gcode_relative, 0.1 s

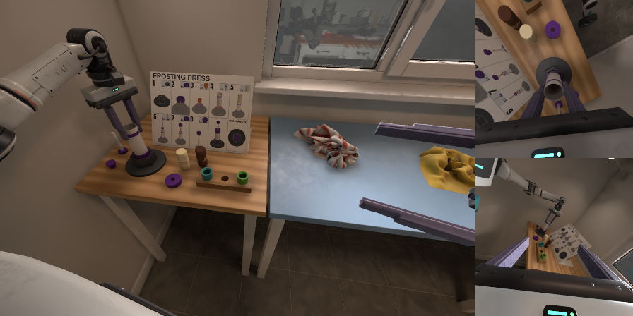R 417 -119 293, 20 97 -15, 90 -12 43, 128. L 500 538 148, 0 0 -100, -99 16 0, 45. Base. Camera 148 28 498, 69 25 -68, 34 -94 0

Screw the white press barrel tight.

T2 G91 G1 X0.1 Y-0.1 Z-0.3 A0.1 B0.0 C-4.7 S38.0
